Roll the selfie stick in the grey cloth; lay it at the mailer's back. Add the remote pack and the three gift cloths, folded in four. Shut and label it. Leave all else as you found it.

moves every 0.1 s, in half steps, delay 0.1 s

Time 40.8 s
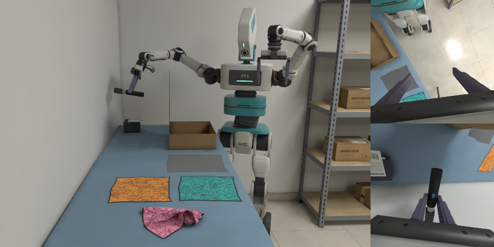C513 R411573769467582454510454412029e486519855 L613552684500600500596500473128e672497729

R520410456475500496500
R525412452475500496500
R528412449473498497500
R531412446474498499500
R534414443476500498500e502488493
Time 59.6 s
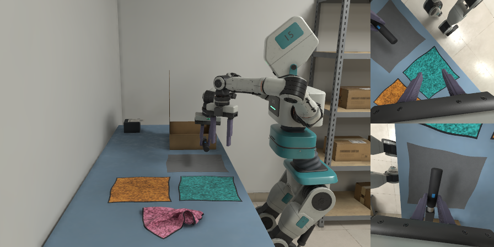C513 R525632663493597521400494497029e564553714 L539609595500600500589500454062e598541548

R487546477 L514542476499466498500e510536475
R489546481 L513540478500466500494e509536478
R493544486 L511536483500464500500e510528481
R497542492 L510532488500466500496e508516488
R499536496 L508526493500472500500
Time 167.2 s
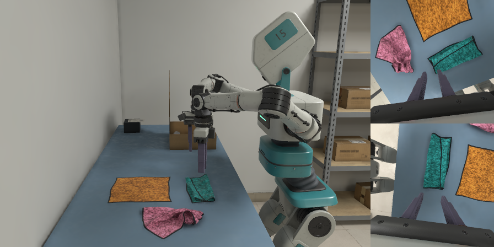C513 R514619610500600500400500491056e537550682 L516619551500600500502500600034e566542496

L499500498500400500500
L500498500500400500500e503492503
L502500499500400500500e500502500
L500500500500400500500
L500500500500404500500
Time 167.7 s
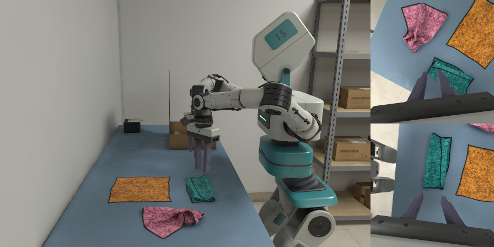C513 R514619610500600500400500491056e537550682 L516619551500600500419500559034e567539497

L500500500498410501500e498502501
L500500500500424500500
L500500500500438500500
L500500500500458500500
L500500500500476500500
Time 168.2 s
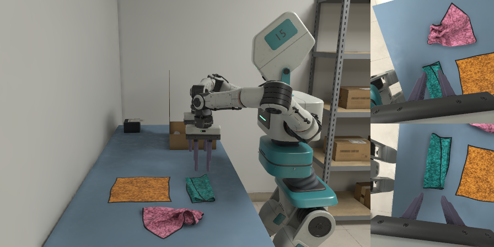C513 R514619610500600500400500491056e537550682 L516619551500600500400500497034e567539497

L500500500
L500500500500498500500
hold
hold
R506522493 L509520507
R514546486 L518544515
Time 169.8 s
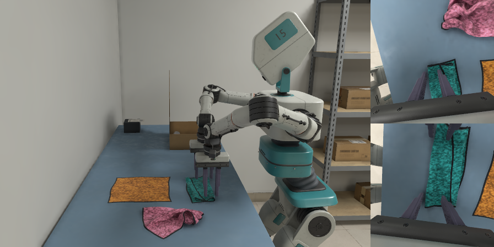C513 R521650602500600500400500492056e532564674 L526650558500600500400500493034e559550499

R500512500 L499512498e498518494
R500508500 L500508500e500514494
L500504500e500508496
R500504500 Le498504501
hold
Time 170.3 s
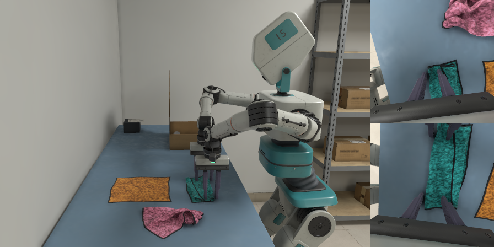C513 R521652602500600500400500493056e532565674 L526652558499600500400499493034e558553498

hold
R503504501 L504502500
R504504500 L509502501
R507502502 L513502500
R509502501 L513502500
R507504502 L513502500
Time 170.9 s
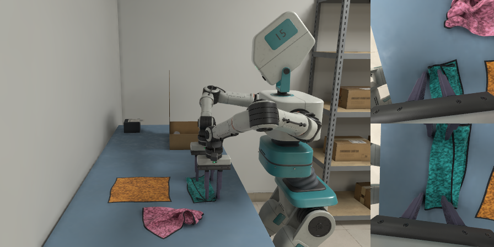C513 R522652603499600500400500492056e532565674 L528652558499600500400499493034e559553497

R506504500 L513502500
R509502501 L513502500
R509502501 L511502500
L507502502
L504502500
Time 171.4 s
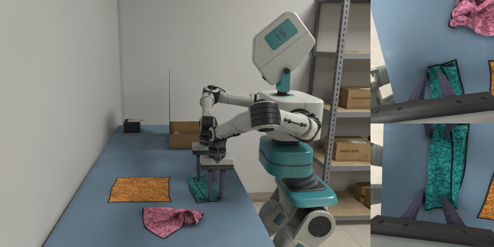C513 R524652603499600500400499492056e532564674 L531652558499600500400499493034e560553496

hold
hold
R503496501 L500496500
R503488501 L500488500
R501480502 L500478500
R500476504 L500474500
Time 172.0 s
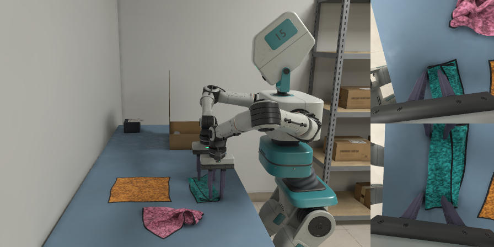C513 R524650603500600500400500492056e533563675 L531650558500600500400500493034e561552496

R500480506497500499500 L497482503499498498500
R500486506496500500500 L491490505499496498500
R499492509494502500500 L476496517500494500500
R500494513493504498500 L459498528500494500500
R501496515491502499500 L447498535502492499500
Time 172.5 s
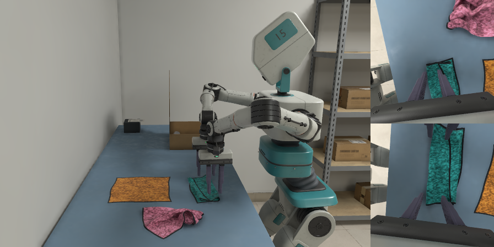C513 R524646605500600496400500493056e533562681 L527646561500600500401500489034e557551500

R501496515491502499500 L444498538502492499503
R502498512491502499500 L452500532500492500500
R500498506491502499500 L464502524500494500500
L481506511500496500500
R500500500 L494512502
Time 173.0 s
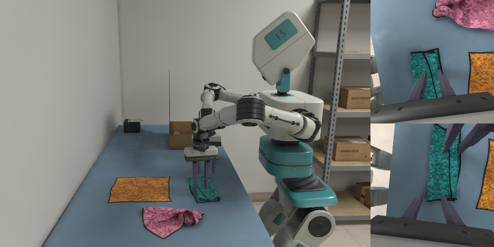C513 R524645608501599488400500495056e535563689 L515646569502600500402502483037e550552509

L499520498
L500524500
L501518502
L500512500
L500508500
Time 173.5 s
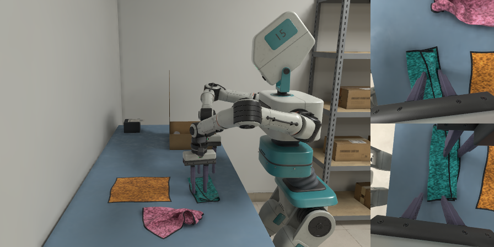C513 R524645608501599488400500495056e535563689 L514651569501600500402501482037e548554509

L500508500
L500504500500500500497
hold
hold
L502506499500500500496
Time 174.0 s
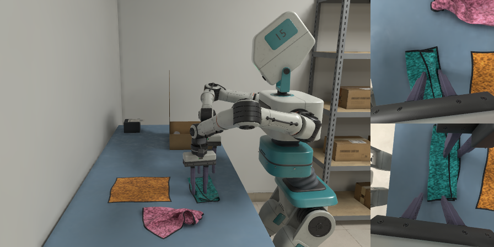C513 R524645608501599488400500495056e535563689 L514652569501600500402501482034e548555510

hold
L502504499500500500503
hold
hold
L502504499499500498506
hold
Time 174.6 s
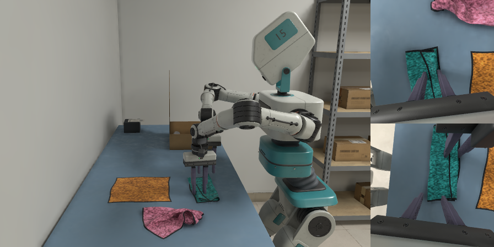C513 R524645608501599488400500495056e535563689 L514652569501600500402501482039e548555510

hold
hold
L502506499502500499506
L504506500
L506504500500500500507
L508504499
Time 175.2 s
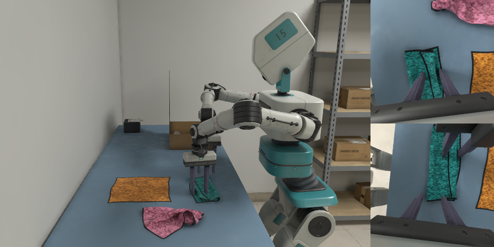C513 R524645608501599488400500495056e535563689 L515652570501600501402501482051e549555509

L508506499499500498506e500494504
L509504501
L509504501499500498506
L509506501
L509506501500500500506
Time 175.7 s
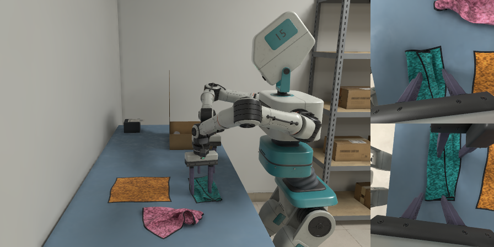C513 R524645608501599488400500495056e535563689 L516652570501600500402501482063e549553510

L511504500
L508504499501500497506
L509504501
L509504501
L509504501
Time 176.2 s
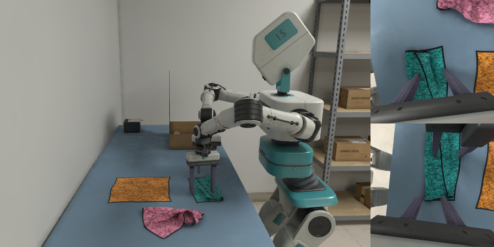C513 R524645608501599488400500495056e535563689 L518652570501600501402501482075e549553509

L508504499
hold
hold
hold
R500500500498502501496 L502498499
R500500500498502501492 L502488499
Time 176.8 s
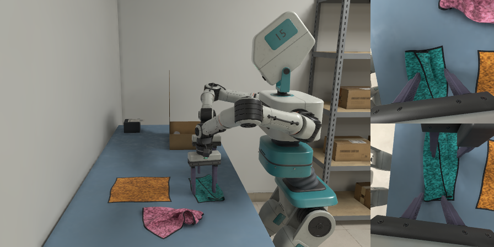C513 R524645608501599488400500496056e535563689 L519652570501600501402501482075e549553509

R500500500500500500500 L500478500
L502474499500500500492
R499500498503498501492 L503480497
R497500497504496500500 L508486493498500501500
R489500493507494502492 L522490484499500503492
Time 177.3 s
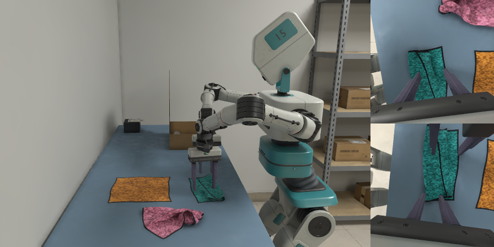C513 R524645608500599489400500495040e535563688 L520647570501600500402501482067e551550507

R483500487508492504500 L536494472
R480500480508492504492 L548496461501502502492
R479500478507492502500 L551496460499502503500
R483500483507490502492 L545498466499502503492
R485500488508492504500 L533500475
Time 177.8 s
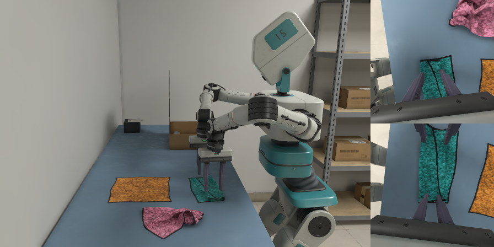C513 R519645603499600496401499487016e533563678 L531645561498600500401498483043e561550496

R491504493506496504493 L520504484498500501492
R497508497503498501500 L506506493
R498510501500498500497 L500508500500500500492
R499510503 L501510502
R500512500 L500514500500500500492
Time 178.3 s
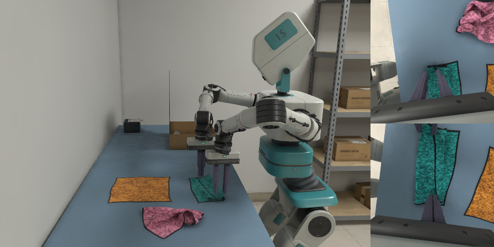C513 R517647602498600499401498484001e533563675 L535646558497600500401497483027e563551494

R500516500 L500516500e494496507
R500518500 L500518500499500498492e490488514
R500516500 L500516500e492478518
R500514500 L500514500500500500496e494474519
R500510500 L500512500e495476517
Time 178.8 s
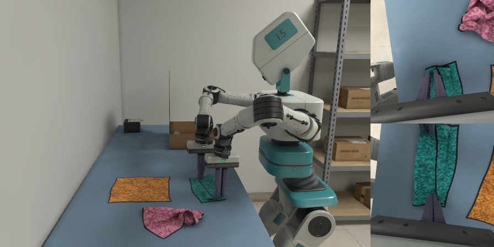C513 R517651602498600499401497484001e532565674 L535651558498600499401498484003e561547498

R500506500 L500506500500500500497e497478516
R500506500 L500506500e497482514
R500506500
hold
hold
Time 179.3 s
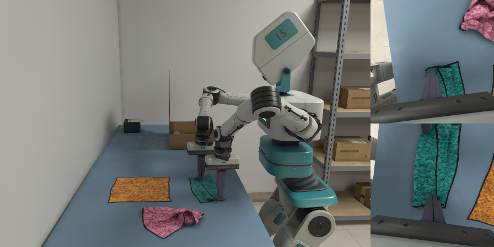C513 R517652602497600499401497484001e532566674 L535652558497600499401497484000e561543501

R500506500502500499507 L499506498500500500510
L499506498500500500509
hold
hold
L500506500
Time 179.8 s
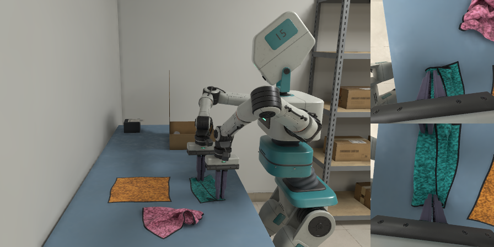C513 R517652602497600500401497484005e532566674 L535652558497600499401497484008e561543501

hold
R500506500499500498504 L497506499502500499506
R498506501 L496506500501500497500e497514492
R496506500499500498505 L493506498501500497512e497518492
L491506499e497518492
R496506500501500497504 L493506498499500498512e497520491
